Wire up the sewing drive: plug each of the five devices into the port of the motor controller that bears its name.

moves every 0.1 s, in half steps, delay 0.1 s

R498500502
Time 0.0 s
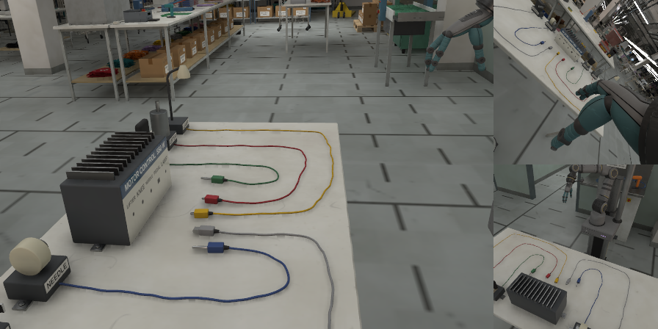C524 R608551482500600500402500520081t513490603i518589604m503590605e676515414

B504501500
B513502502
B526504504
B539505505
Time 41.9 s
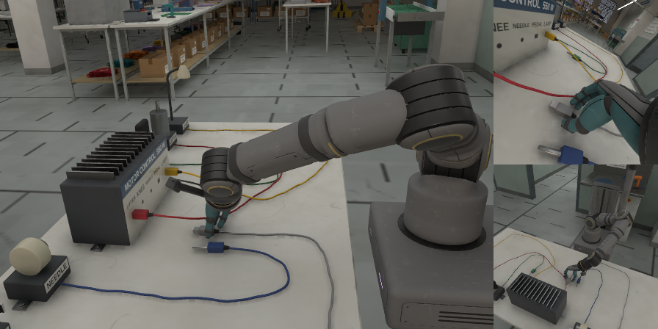C524 R479616438470595510531500595029t512518604i518560606m504560605e553541378

hold
hold
Rt500503500i500495499m500498500
Rt500505500i500493499m500495500
Ri500494500
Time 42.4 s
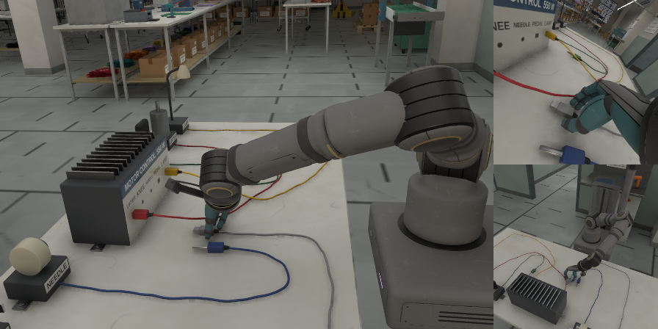C524 R479616438470595510531500595024t513521604i518556605m504558605e553541378

Rt500504500i500496500m500495500
Rt500504500i500496500m500495500
Rt500504500i500495500m500495500
Rt500504500i500495500m500495500
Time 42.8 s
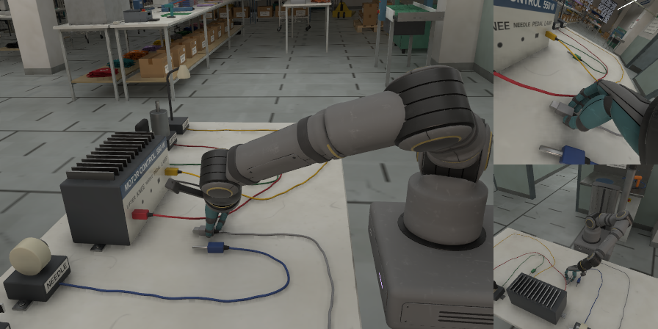C524 R479616438470595510531500595015t513524604i518552605m504553605e553541378

Rt500499500i499500500m500495500
Rm500495500
Rt500503499i500497499m500500499
Rt501510498i500493498m500499499
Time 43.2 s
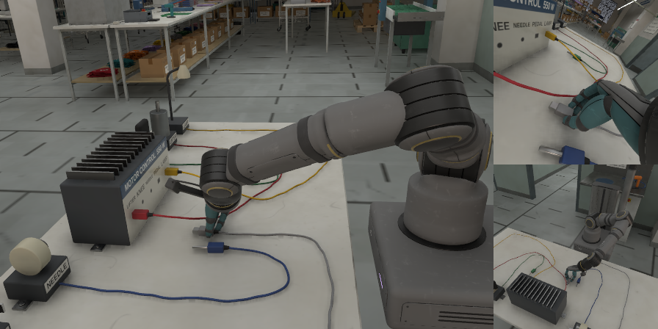C524 R479616438470595510531500595014t513524605i518551606m504548606e553541378

Rt501516496i500490497m500498498
R502498502t502517494i499489496m500496498
R506488502t502516495
R512474503i499488496
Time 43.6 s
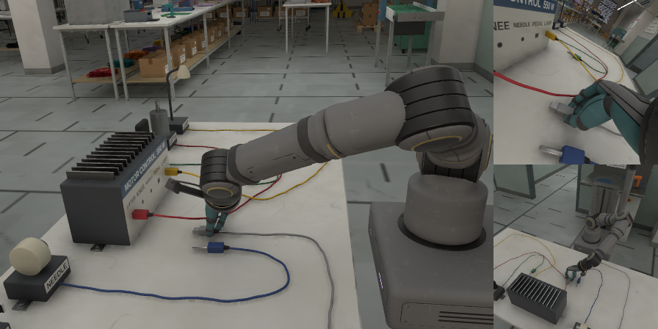C524 R480616438470595510531500595010t512527604i518550605m504549605e554540378

R513450513
R510434529
R502438562500498500500e500462530
R495454597e477468544
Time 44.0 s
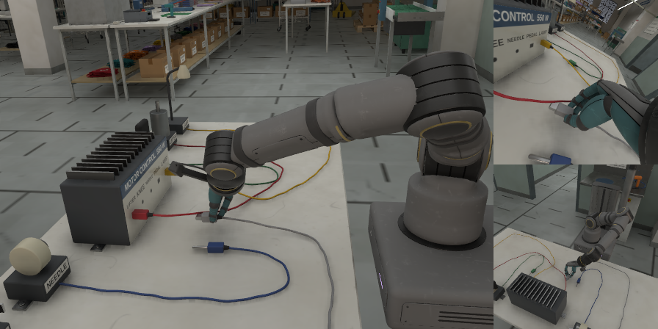C524 R481606442470595510530500595010t512526604i518550606m504549605e556535380

R489476623e456478555
R483490632e442490562
R463500623
R440504607500498500500
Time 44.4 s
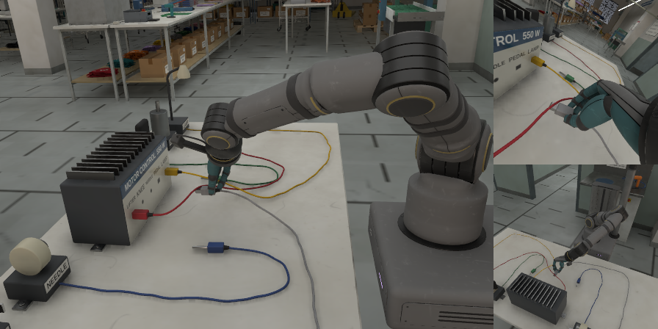C524 R478603463470595509530500595010t512526604i518550606m504549605e547533391

R423506576
R423508546
R435508521
R451506510
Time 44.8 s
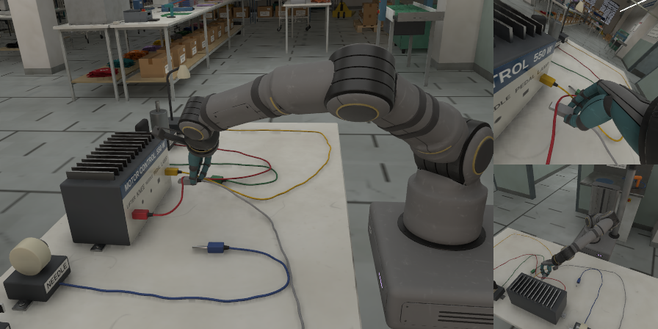C524 R466605473471595509529500596010t512526604i518550606m504549605e536539400

R470502506
R486500503
hold
hold
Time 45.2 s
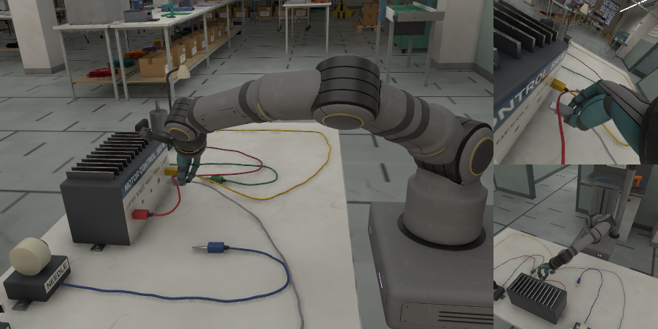C524 R462605474470595509529500596010t512526604i518550606m504549605e534541401

hold
R504506500500504496500
R510514497501508492500
R516526495499508484500
R524532492498504476500
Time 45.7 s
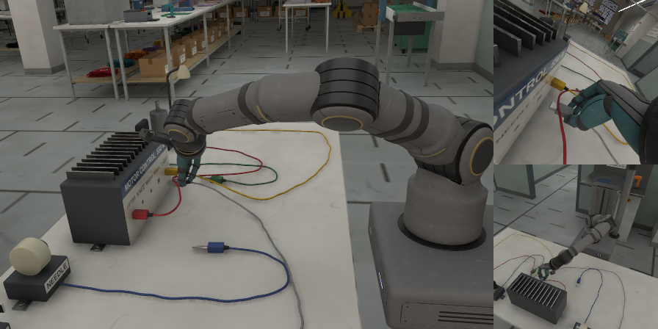C524 R462606473472596510531499595010t512526604i518550606m504549605e533542401

R533532492496502468500
R543524491494500466500
R553514488494502470500e506492500
R559506486496500478500e517480489
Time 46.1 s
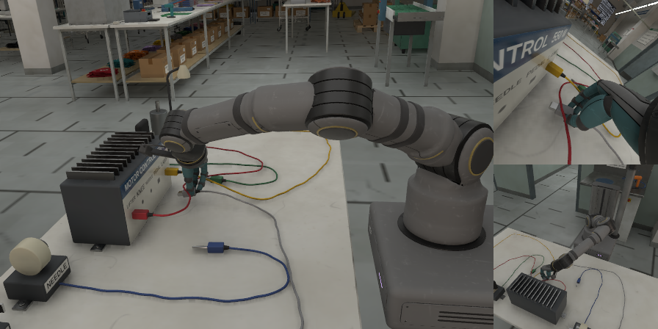C524 R468611472488599509532496595010t512526604i518550606m504549605e531545401

R555500488
R548496493
R530496498
hold
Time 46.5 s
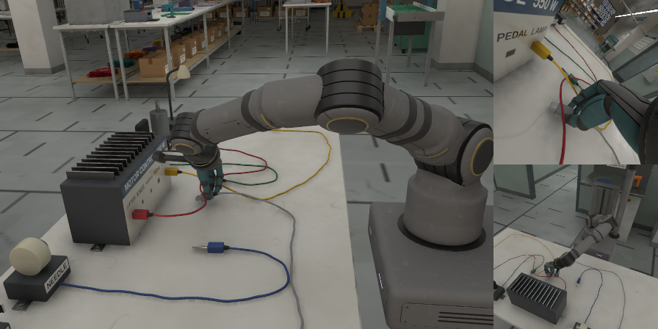C524 R478612469497600507532494595010t512526604i518550606m504549605e535540398

hold
R500498500
hold
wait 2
R512502495
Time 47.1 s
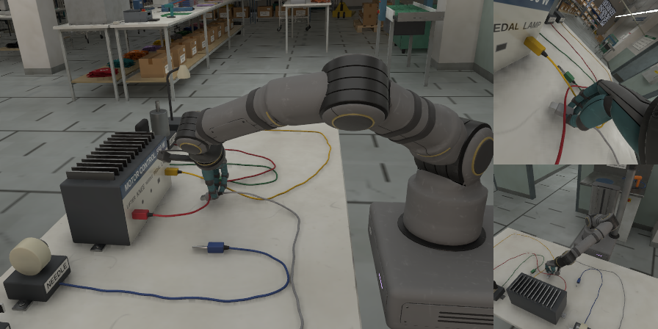C524 R479612469497600507532494595010t512526604i518550606m504549605e536540398

R527504484
R543506463
R554506444
R557506428500502502500
